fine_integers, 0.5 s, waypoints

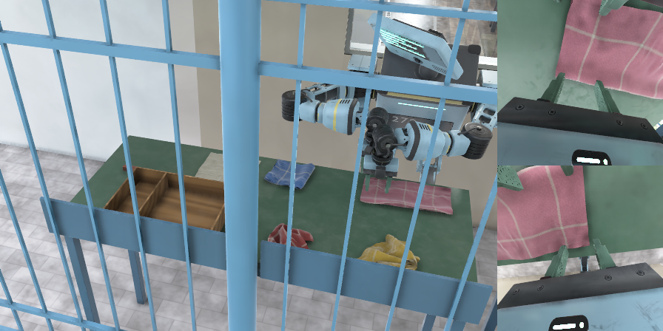R 405 -141 52, 3 3 -100, 9 -100 -3, 48. L 514 -108 57, -3 2 -100, -9 100 2, 56. Base. Camera 2028 -111 1170, -78 -24 -58, -29 96 0
40530,-14095,5226,-31072,-1397,-504,4772,51396,-10815,5731,1344,-31116,-288,5601,0,0,0

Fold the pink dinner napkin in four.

40631,-13973,4096,-30901,-409,-617,4772,51454,-13489,4093,417,-31217,-512,5601,0,-10,-1
